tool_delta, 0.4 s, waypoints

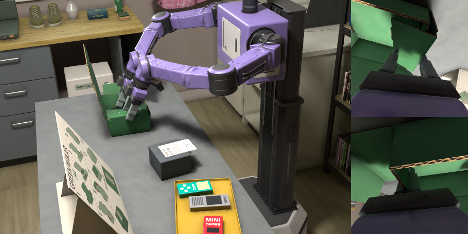R -284 895 1831, -46 88 -12, 26 0 -97, 7. L -221 836 1623, -43 90 0, 24 11 -96, 56. Base. Camera 923, -2 47 88, 100 5 0

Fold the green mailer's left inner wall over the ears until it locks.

R515499518500512500497 L499499503500500500499 B500500500
